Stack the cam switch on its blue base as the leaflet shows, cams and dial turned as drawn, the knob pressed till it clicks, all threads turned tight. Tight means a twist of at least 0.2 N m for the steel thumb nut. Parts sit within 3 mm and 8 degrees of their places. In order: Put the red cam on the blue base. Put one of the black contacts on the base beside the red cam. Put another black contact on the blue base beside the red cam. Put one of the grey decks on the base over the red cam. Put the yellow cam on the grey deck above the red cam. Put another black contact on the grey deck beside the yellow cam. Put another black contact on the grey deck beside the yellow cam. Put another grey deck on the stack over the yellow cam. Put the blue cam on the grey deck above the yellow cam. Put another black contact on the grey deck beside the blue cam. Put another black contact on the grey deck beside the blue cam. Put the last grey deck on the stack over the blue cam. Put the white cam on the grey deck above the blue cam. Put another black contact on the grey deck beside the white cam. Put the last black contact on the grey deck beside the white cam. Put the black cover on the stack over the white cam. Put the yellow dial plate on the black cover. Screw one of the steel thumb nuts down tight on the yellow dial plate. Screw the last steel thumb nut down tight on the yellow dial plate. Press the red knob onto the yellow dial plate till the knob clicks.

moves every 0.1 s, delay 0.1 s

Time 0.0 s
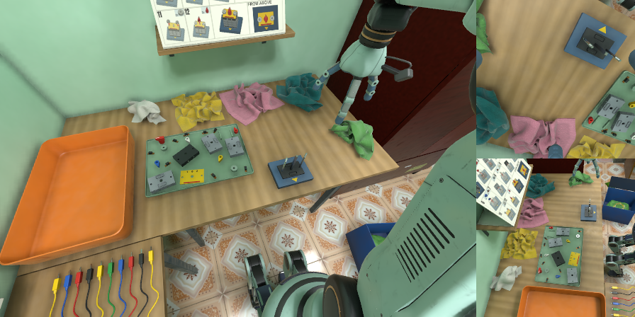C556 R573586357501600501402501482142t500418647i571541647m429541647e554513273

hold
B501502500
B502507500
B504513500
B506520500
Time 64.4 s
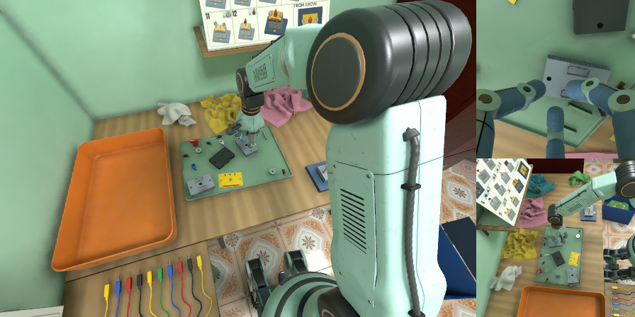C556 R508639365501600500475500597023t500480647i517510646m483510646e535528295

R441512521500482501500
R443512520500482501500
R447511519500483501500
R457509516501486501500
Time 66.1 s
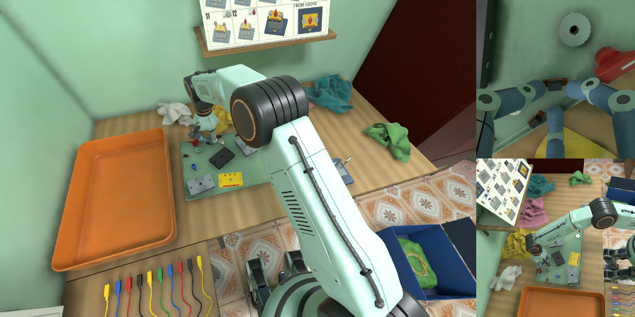C556 R471653378500600500442500581023t500480647i517510646m483510646e513557310

hold
Rt500506500i496498500m504498500
hold
Rt500506500i496497500m504498500
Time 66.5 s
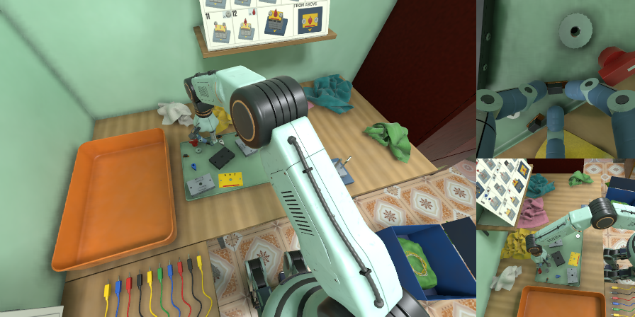C556 R471654378500600500442500581019t500483647i516509647m485509647e513557310

Rt500500499i500499499m504498500
Ri500499499m504498500
Rm504497500
Rm504497500
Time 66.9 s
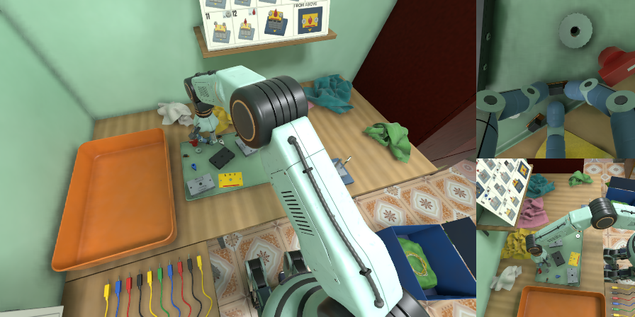C556 R471654378500600500442500581015t500484646i516510647m489506647e513557310

Rm505497500
Rm505498500
Ri498499499m502500499
Rt500501500i497498499m501500499
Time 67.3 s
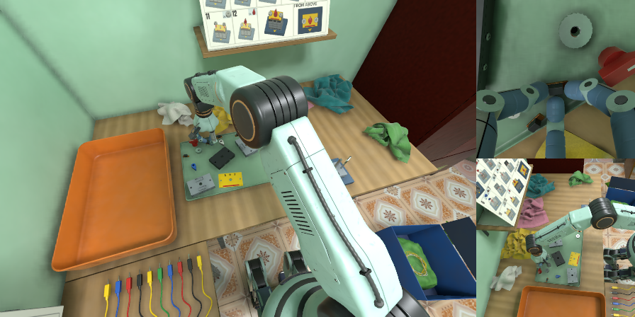C556 R471654378500600500442500581011t500484646i516509647m494503647e513557310

Rm500500499
hold
hold
R500491500t500503499i497498498m501499499
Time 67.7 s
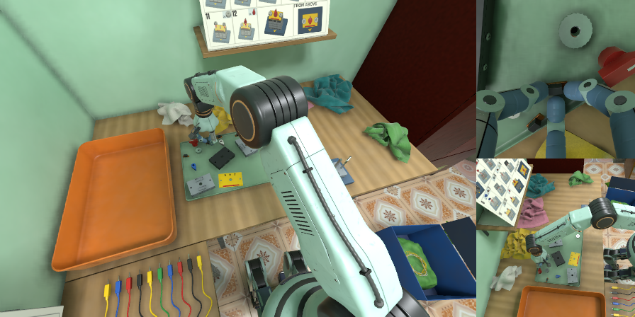C556 R471654378500600500442500581011t500484647i515509647m495503646e513557310

R501481500i496497498
R503471498500502500500
R507465497500505500500
R514456494500509500500
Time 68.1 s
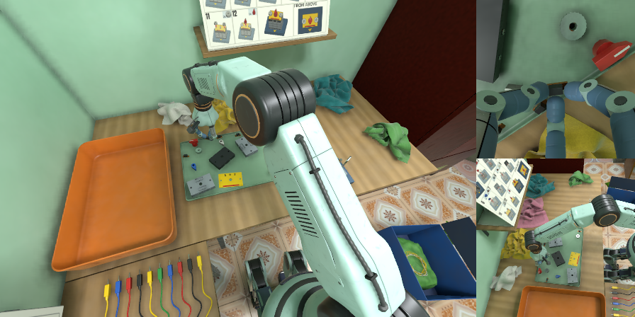C556 R472644377500600501444499583010t500484647i515510647m496503645e514553308

R522449491501513500500
R531450486501517500500
R538455482501522501500
R546470479502527501500
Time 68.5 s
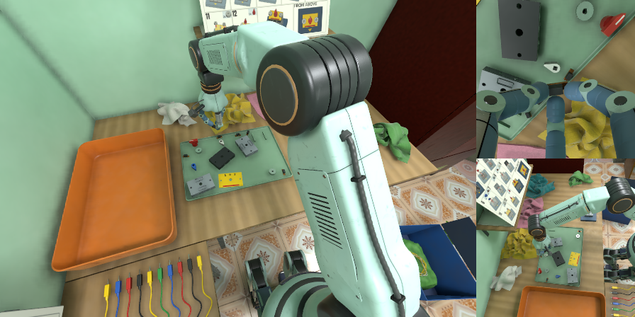C556 R483623372499600503464497593010t500484646i515510647m496503645e523537300

R553485476502531501500
R558493474501533501500t500502499m501499500
R559498473501534502500
R558500473502534502500
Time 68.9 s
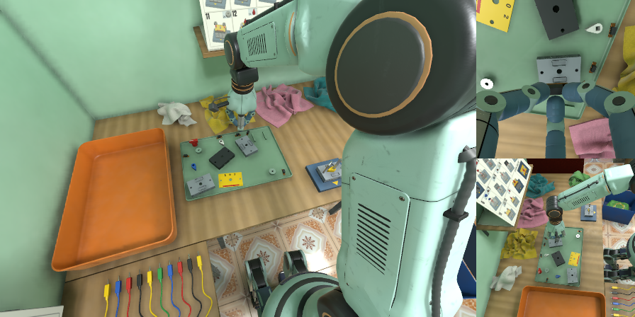C556 R507617362498600506510494599007t500485646i513509646m496502645e536521286

R558500473502534502500
R558499474501534503500
R559499474501534503500
R557500474501533503500
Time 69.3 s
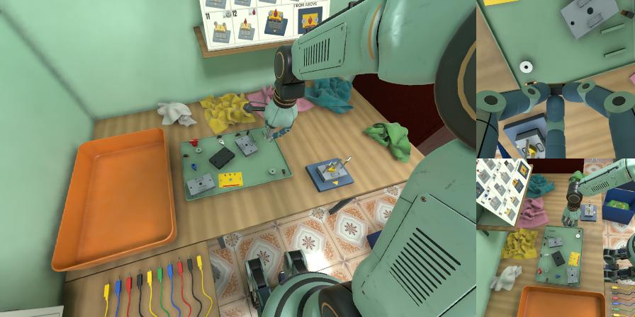C556 R532617350497599511559493581007t500485646i513509646m496502645e547512271

R558500473502534504500
R559500473502534505500
R558500474501533505500
R558502475500533505500
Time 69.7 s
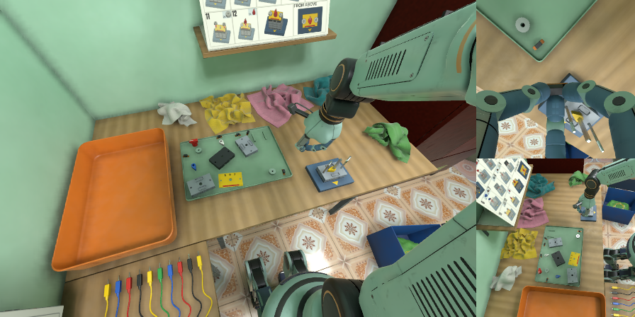C556 R558617338495599516591498541007t500485646i513509646m496502645e550508258

R556506475500532505500
R552518477501529504500
R545531481501526504500
R535538487500520503500
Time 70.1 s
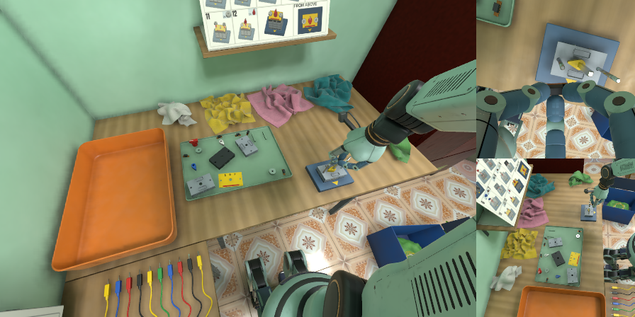C556 R582622328495598520600506495007t500485646i513509646m496502645e551508255

R524539493500514502500
R512533500500508500500
R504524505
R500514504
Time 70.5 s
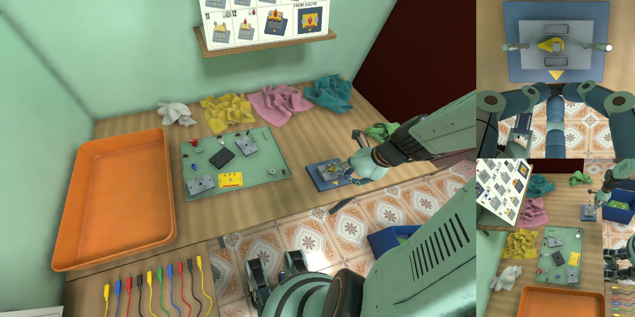C556 R590637325495598521597510477007t500485646i513509646m496502645e558511266

R500505502500500500500
hold
hold
R497504507499500500500
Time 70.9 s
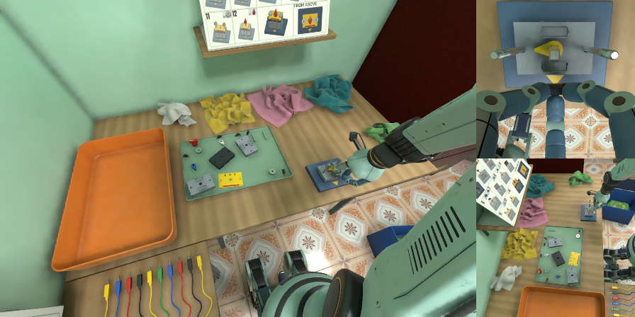C556 R591640326495598521597510476007t500485646i513509646m496502645e560512269

R496508513498500500500
R497509512
R498508506
R499507502500500500500
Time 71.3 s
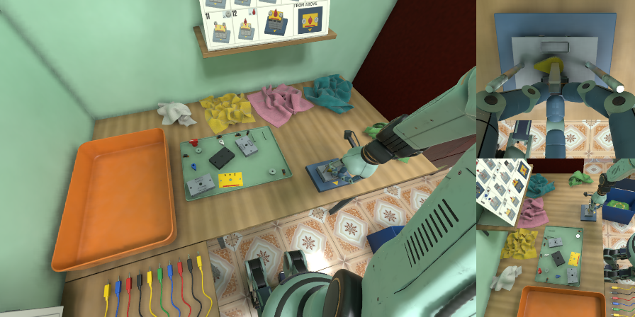C556 R589643330495598519597509476007t500485646i513509646m496502645e561514273

R500506500
R500504500
hold
Rt500503499i499497500
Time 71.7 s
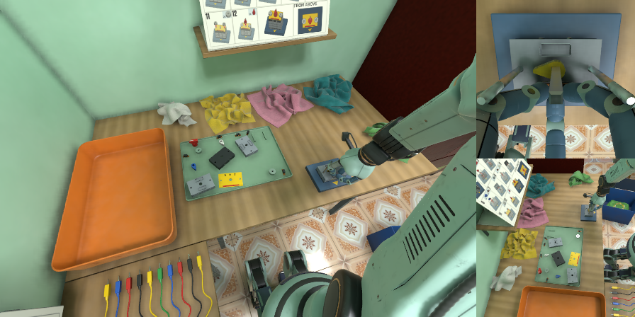C556 R589645330495598519597509476007t500485646i513508646m496502645e562515276

hold
Rt500502499i500498500
Rt500501500i500499500
Rt500499500i501501500m499501500
Rt500497500i503502500m497502500
